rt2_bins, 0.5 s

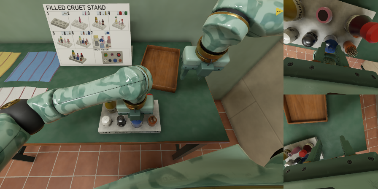R 391 -263 999, 20 -7 -98, -33 -95 0, 50. L 342 -50 883, 0 0 -100, -24 -97 0, 28. Base. Head -15 56. Camera 148 -19 1327, 54 -14 -83, -26 -97 0

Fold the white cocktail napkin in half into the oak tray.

0 128 128 128 128 128 128 139 128 128 170 128 128 128 183 128 128 128 128 128
